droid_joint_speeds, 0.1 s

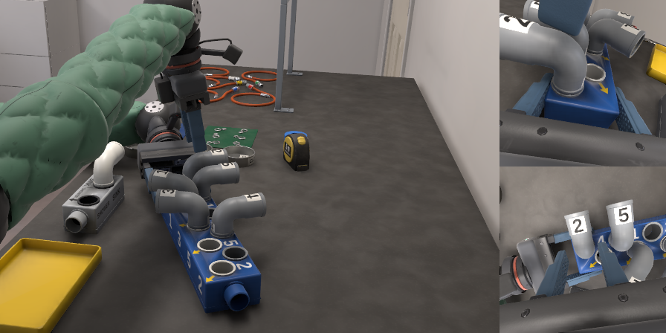R joints 98 65 -85 94 -95 96 -123, 813 -534 126, 15 -9 -98, -48 -88 0, 40. L joints 74 -19 -68 40 130 -67 102, 786 -529 34, -47 -84 -28, -87 48 0, 75. Torso joints 451. Camera 189 -1194 461, 70 60 -39, 66 -75 4

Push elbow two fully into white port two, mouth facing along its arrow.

[0.00, 0.00, 0.00, 0.00, 0.00, 0.00, 0.00, 0.63, 0.00, 0.00, 0.00, 0.00, 0.00, 0.00, 0.00, 0.41, 0.000]
